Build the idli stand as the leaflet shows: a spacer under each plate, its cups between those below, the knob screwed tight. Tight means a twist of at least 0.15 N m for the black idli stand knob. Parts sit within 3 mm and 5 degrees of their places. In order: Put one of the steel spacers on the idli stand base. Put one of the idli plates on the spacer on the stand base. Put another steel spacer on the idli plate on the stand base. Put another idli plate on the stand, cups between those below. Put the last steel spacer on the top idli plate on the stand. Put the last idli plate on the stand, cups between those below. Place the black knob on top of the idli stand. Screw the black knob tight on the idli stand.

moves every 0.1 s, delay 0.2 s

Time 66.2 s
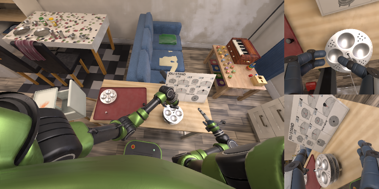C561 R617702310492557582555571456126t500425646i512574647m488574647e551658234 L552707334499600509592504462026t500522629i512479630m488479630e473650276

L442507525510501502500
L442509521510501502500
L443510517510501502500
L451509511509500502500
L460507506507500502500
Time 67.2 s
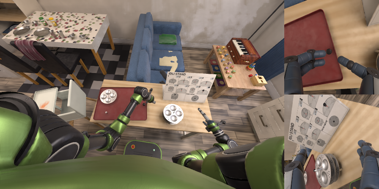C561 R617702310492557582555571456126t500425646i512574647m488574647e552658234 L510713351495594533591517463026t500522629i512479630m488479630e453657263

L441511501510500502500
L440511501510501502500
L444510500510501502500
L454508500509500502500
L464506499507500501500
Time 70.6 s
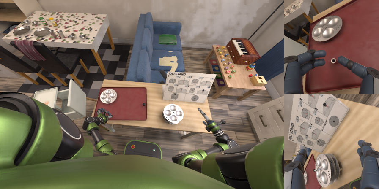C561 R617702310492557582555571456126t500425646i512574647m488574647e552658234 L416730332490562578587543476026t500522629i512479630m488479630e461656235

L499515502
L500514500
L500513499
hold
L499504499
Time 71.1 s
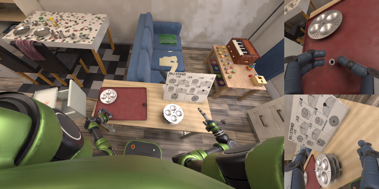C561 R617701310492557582555571456126t500425646i512574647m488574647e552658234 L415738334491563577587543475026t500522629i512479630m488479630e457657239

hold
Lt500496500i500504500m500504500
Lt500495500i500505500m500505500
Lt500495500
Lt500495500i500505500m500505500
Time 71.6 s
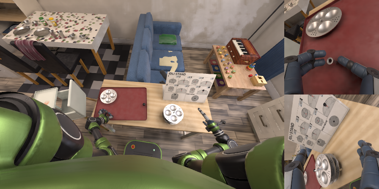C561 R617701310492557582555571456126t500425646i512574647m488574647e552658234 L415741334491563577587543475025t500522629i512480630m488479630e456657240

Lt500495500i500505500m500505500
Lt500495500i500505500m500505500
Lt500495500i500505500m500505500
Lt500501500i500505500m500500499
Lt500501500i500505501
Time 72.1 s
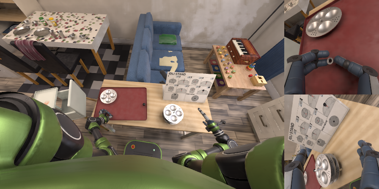C561 R617701310492557582555571456126t500425646i512574647m488574647e552658234 L415741334491563577587543475010t500514629i512487630m488486631e456657240

Li500505500m500500499
Lt500499499i500500499
Lt500497499i500500499m500502500
Lt500496498i500500499m500503499
hold
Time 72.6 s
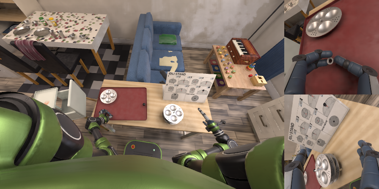C561 R617701310492557582555571456126t500425646i512574647m488574647e552658234 L415741334491563577587543475008t500514630i512494631m488486630e456657240

hold
L500491500m500503499
L501482500
L507476503
L515476508500501500500
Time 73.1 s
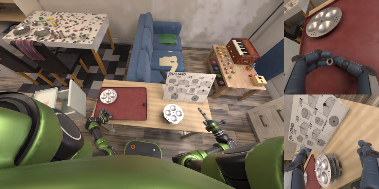C561 R617701310492557582555571456126t500425646i512574647m488574647e552658234 L415740334491563577587543475005t500512629i512493630m488486630e457657239

L529480515500503499500
L540484522500504499500i500501500
L549488527500504500500
L554488529501505500500
L557488528501505500500
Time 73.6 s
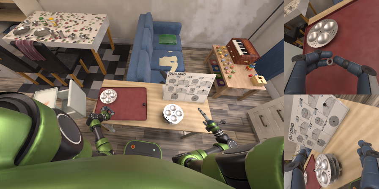C561 R617701310492557582555571456126t500425646i512574647m488574647e552658234 L424731339493563577586543473005t500512629i512493630m488487630e457656234

L559487526501506499500
L560487522501506499500
L561487518501506499500
L558487513501505499500
L554488509500505499500
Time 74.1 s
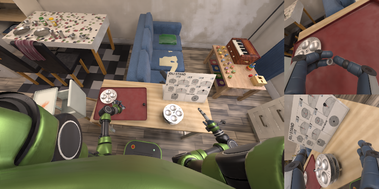C561 R617701310492557582555571456126t500425646i512574647m488574647e552658234 L449726351498563578584543467005t500512629i512494630m488487630e449657233

L544490505500504499500
L536492502500504500500
L530493500
L530493499500503499500m500504498
L538490498500504499500
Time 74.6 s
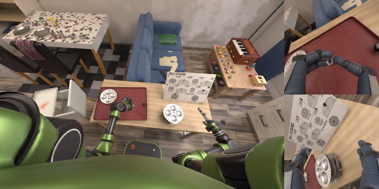C561 R617702310492557582555571456126t500425646i512574647m488574647e552658234 L470721355503563578582543462005t500512629i512494630m488487630e444657236

L547487498500505499500
L555484497500505500500
L558482496500505500500
L556482496500505499500
L550483495500505499500
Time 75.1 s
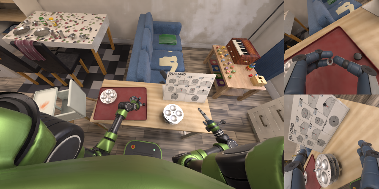C561 R617701310492557582555571456126t500425646i512574647m488574647e552658234 L487717355507563577580543458005t500512629i512494630m488487630e442658240

L540485496500504499500
L532487496500503500500
L528488496500503500500
L530489494500503500500
L538487491500504499500
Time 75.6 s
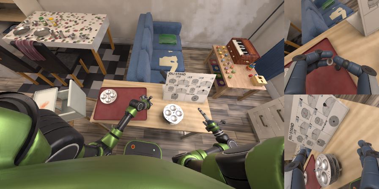C561 R617702310492557582555571456126t500425646i512574647m488574647e552658234 L509710354512563577577543453005t500512629i512494630m488487630e443658247

L548486487500505499500
L554486481500505499500
L557487477500505500500
L557490472500505500500
L557492469500505500500
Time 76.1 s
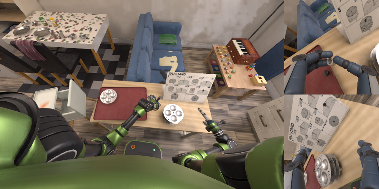C561 R617702310492557582555571456126t500425646i512574647m488574647e552658234 L529704349516563576575543449005t500512629i512494630m488487630e448658253

L555495466500505499500
L554496465500505499500
L548498466500505499500
L542498470500504500500
L532500477499503500500
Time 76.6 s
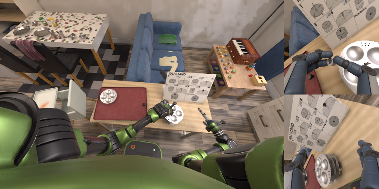C561 R617702310492557582555571456126t500425646i512574647m488574647e551658234 L554702336522563575571543444005t500512629i512494630m488487630e457657257

L522503483499503500500
L512507490
L505509494500501499500
L501507498
hold
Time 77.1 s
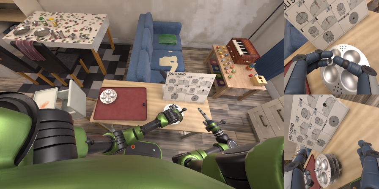C561 R617702310492557582555571456126t500425646i512574647m488574647e551658234 L568703327525563574568543440005t500512629i512494630m488487630e464656259

hold
L499500499
hold
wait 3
L498498499
hold
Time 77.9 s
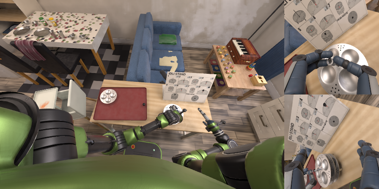C561 R617702310492557582555571456126t500425646i512574647m488574647e551658234 L568705326525563574568542440005t500512629i512494630m488487630e464656259

hold
hold
L499502499
L499506498501500501500
L499508498
L499509499
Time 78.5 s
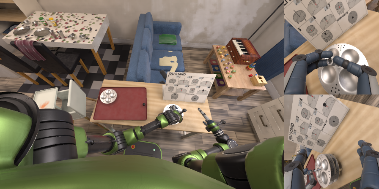C561 R617702310492557582555571456126t500425646i512574647m488574647e551658234 L568705326525563574568542440005t500512629i512494630m488487630e464656259

L499511499
L499514499
L499517499
L498519499
L498517499
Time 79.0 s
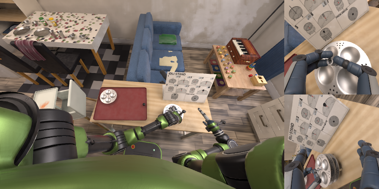C561 R617702310492557582555571456126t500425646i512574647m488574647e551658234 L568710326525562574568543441005t500512629i512494630m488487630e465656259

L499513499t500499500
L499507499m500501500
L499503499t500501500i500499500m500499500
Lt500502499i500497500m500497500
Lt500503499i500496500m500496500
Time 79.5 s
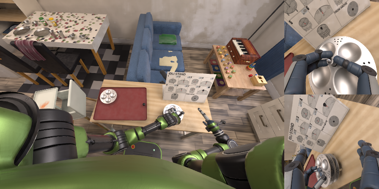C561 R617702310492557582555571456126t500425646i512574647m488574647e551658234 L568717326525562574568544441005t500513629i512494630m488487630e466656260

Lt500504500i500495500m500495500
Lt500509500i500486500m500491500
Lt500508501i500487501m500494501
hold
Lm500499500
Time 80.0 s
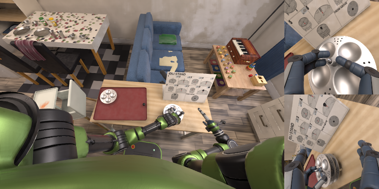C561 R617702310492557582555571456126t500425646i512574647m488574647e551658234 L568717326525562574568543441020t500520629i512485630m488480630e466656260

hold
hold
L496493494
L491486488t500496500i500504500m500504500
L480481485498497499500t500495500i500505500m500505500
L469479488497494498500t500499500i500501500m500501500
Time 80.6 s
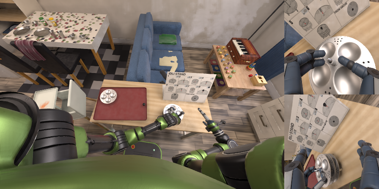C561 R617702310492557582555571456126t500425646i512574647m488574647e551658234 L568716326525562574568543441028t500523630i512478631m488478630e465656260

L455484500494489496500t500497498i500502499m500502499
L445491512492485495500t500499500i500501500m500500501
L439496521490482494500t500497499i500502500m500502500
L437499523490481494500t500497499i500503499m500503499
L437501523490481494500t500497499
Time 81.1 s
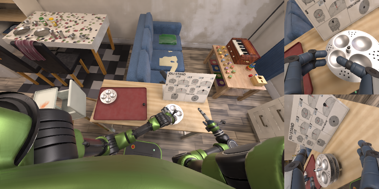C561 R617702310492557582555571456126t500425646i512574647m488574647e551658234 L551709325518568571577535447020t500519629i512482630m488481631e453658254

L437503523490481495500t500501501i500500501m500501500
L437506523491481495500i500499501
L439508522491482495500m500499501
L447509519492484495500
L456509516493487496500
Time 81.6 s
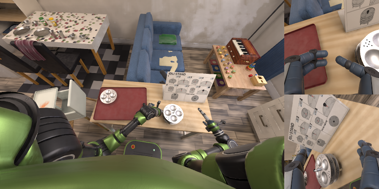C561 R617702310492557582555571456126t500425646i512574647m488574647e552658234 L523711335505577563592520467018t500518629i512483631m488483630e442658247

L465508512495489497500
L470508510496491498500
L469508511496490498500
L463510514494489497500
L453511517493486496500
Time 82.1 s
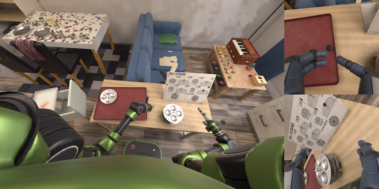C561 R617702310492557582555571456126t500425646i512574647m488574647e552658234 L506715341499583555598512483018t500518629i512483631m488483630e440658243

L445512520491484495500
L441512522491483495500
L442511522491483495500
L449509519492485496500
L458506515493487497500
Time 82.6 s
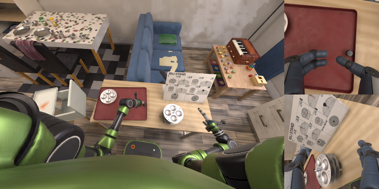C561 R617702310492557582555571456126t500425646i512574647m488574647e552658234 L484720350494590544600504504018t500518629i512483631m488483630e443658242

L466504512495490498500
L470504510495491498500
L466504512495490498500
L459505515494488497500
L449506518492485496500
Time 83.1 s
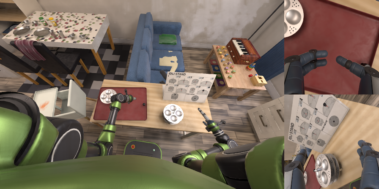C561 R617702310492557582555571456126t500425646i512574647m488574647e552658234 L468723355493594534598501520018t500518629i512483631m488483630e446658248

L442507522491483495500
L438507523490482494500
L437508523490481494500
L436508523490481495500
L437508523489482495500
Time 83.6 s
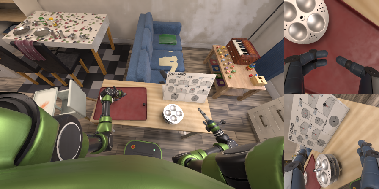C561 R617702310492557582555571456126t500425646i512574647m488574647e552658234 L443727365494598519590497544018t500518629i512483631m488483630e445658260

L441507522490483495500
L447505520491485496500
L459504515494488497500
L470502510496491498500
L484501504
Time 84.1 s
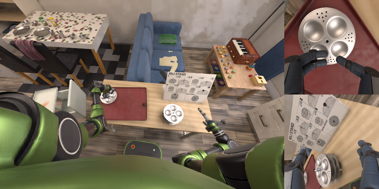C561 R617701310492557582555571456126t500425646i512574647m488574647e552658234 L418730374499600503575499566018t500518629i512483631m488483630e435653281

L493500501499498500500
hold
L500499500
hold
L500500499
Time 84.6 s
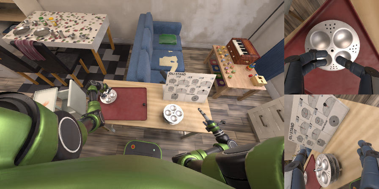C561 R617701310492557582555571456126t500425646i512574647m488574647e552658234 L412731376500600500571500570018t500518629i512483631m488483630e431649287

L501506499
L501513499
L501518499500500501500
L501518499
L501515499
L501511499
